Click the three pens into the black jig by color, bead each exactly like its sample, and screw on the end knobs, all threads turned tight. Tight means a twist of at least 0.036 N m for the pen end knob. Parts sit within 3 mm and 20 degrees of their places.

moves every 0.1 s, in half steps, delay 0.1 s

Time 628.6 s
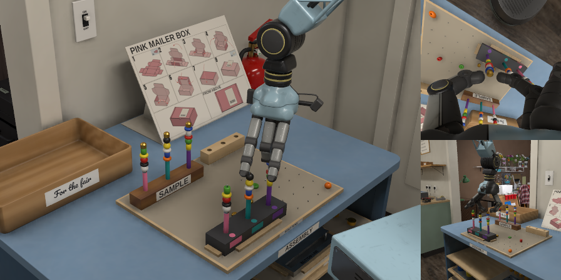C530 R538691562498600492479491403022t500476658i530625657m500521660r470624657e610537531

R499516498500418500500
R502512499500444500500
R500506500500472500500
hold
R500500500
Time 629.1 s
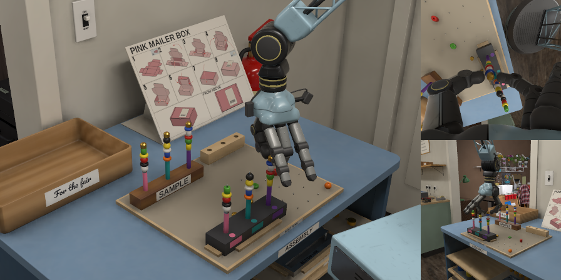C530 R538694562503600492540492409022t500476658i530625657m500521660r470624657e613543539

hold
hold
Rt500502500m500498500
Rt500505500m500495500
Rt500505500m500495500
R502500499t500505500m500495500
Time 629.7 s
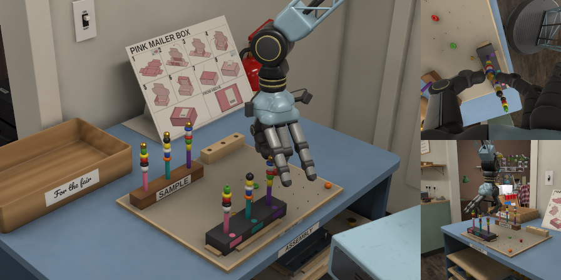C530 R538694562503600492540492409019t500477658i530625657m500520660r470624657e613543539

Rt500504500m500495500
Rt500499500m500498500
Rt500500498i500499501m500497498r500499501
Rt500502497i500496504m500495496r500494505
R500500500500504500500t500504497i500493506m500493496r500493506
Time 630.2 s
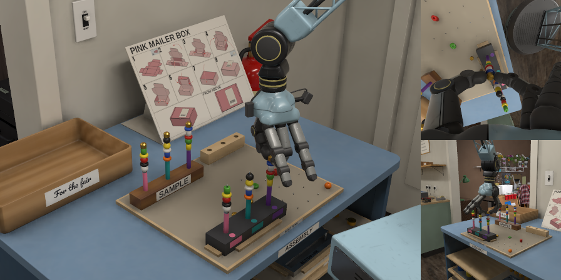C530 R538694562503600492540492409012t500480658i530625657m500515660r470624658e613543538

R500500500500524500500i500491507r500492506
R498498501500548500500t500505498i500490508m500493497r500492506
R498498501500576500500i500493505r500492506
R500498500500596500500i500496502r500492505
R500498500500604500500i500498501m500493497r500492505
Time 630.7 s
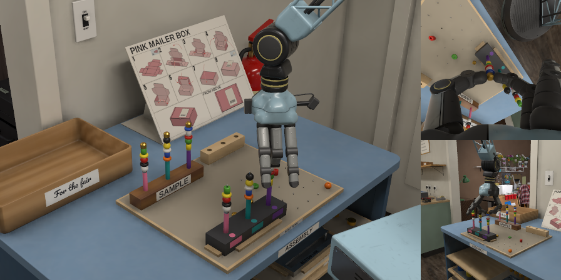C530 R538694562500600491500491400010t500481657i530610669m500515660r470612667e611541536

R500500500500606500500i500496502r500492505
R498500501500606500500i500493504r500492505
R500500500500606500500r500492505
R500500500502606499500i500494503r500493503
R500500500502606499500i500495502
